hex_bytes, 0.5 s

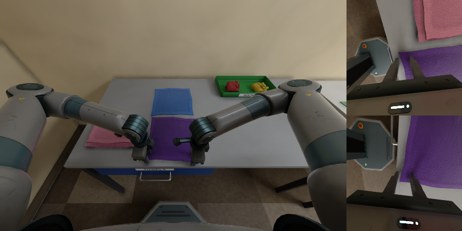R 96 604 244, 0 100 3, 5 -3 100, 40. L -127 604 256, 0 100 3, 6 -3 100, 38. Base. Head 0 49. Camera 1423, 0 75 66, 100 0 0

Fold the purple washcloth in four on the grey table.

7F67FF82E800800800B087FD7F9834800800800B4E800800800800800
